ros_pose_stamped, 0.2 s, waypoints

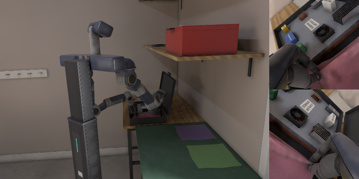R 644 -32 44, 0 -1 -100, 67 74 0, 0, tips 14 35 125, 17 49 125, 6 44 68, -10 41 60, -22 40 55. L 512 100 44, 8 -13 -99, -84 -54 0, 0, tips 15 -37 125, 17 -51 126, 6 -45 64, -10 -43 57, -22 -42 52. Base. Camera -807 -1072 721, 72 65 -25, 66 -75 -4
right_pose: {position: {x: 0.6443, y: -0.0325, z: 0.0443}, orientation: {x: 0.358, y: 0.934, z: -0.002, w: 0.003}}
right_gripper: {position: 0.0000}
right_thumb: {thumb_x: 0.0144, thumb_y: 0.0346, thumb_z: 0.1253}
right_index: {index_x: 0.0171, index_y: 0.0485, index_z: 0.1246}
right_middle: {middle_x: 0.0063, middle_y: 0.0439, middle_z: 0.0681}
right_ring: {ring_x: -0.0097, ring_y: 0.0413, ring_z: 0.0604}
right_little: {little_x: -0.0215, little_y: 0.0402, little_z: 0.0550}
left_pose: {position: {x: 0.5117, y: 0.1005, z: 0.0436}, orientation: {x: 0.875, y: -0.478, z: 0.067, w: 0.036}}
left_gripper: {position: 0.0000}
left_thumb: {thumb_x: 0.0150, thumb_y: -0.0373, thumb_z: 0.1251}
left_index: {index_x: 0.0175, index_y: -0.0509, index_z: 0.1255}
left_middle: {middle_x: 0.0062, middle_y: -0.0451, middle_z: 0.0644}
left_ring: {ring_x: -0.0099, ring_y: -0.0427, ring_z: 0.0568}
left_little: {little_x: -0.0219, little_y: -0.0419, little_z: 0.0517}
base: {forward: 0.0000, left: 0.0000, turn_left: 0.000}

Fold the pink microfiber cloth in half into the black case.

right_pose: {position: {x: 0.6473, y: -0.0298, z: 0.0403}, orientation: {x: 0.359, y: 0.933, z: 0.001, w: 0.000}}
right_thumb: {thumb_x: 0.0152, thumb_y: 0.0446, thumb_z: 0.1225}
right_index: {index_x: 0.0177, index_y: 0.0424, index_z: 0.1223}
right_middle: {middle_x: 0.0063, middle_y: 0.0440, middle_z: 0.0675}
right_ring: {ring_x: -0.0099, ring_y: 0.0411, ring_z: 0.0597}
right_little: {little_x: -0.0208, little_y: 0.0402, little_z: 0.0542}
left_pose: {position: {x: 0.5132, y: 0.1018, z: 0.0416}, orientation: {x: 0.875, y: -0.478, z: 0.068, w: 0.036}}
left_thumb: {thumb_x: 0.0162, thumb_y: -0.0472, thumb_z: 0.1218}
left_index: {index_x: 0.0185, index_y: -0.0419, index_z: 0.1228}
left_middle: {middle_x: 0.0062, middle_y: -0.0450, middle_z: 0.0645}
left_ring: {ring_x: -0.0095, ring_y: -0.0416, ring_z: 0.0566}
left_little: {little_x: -0.0211, little_y: -0.0416, little_z: 0.0515}
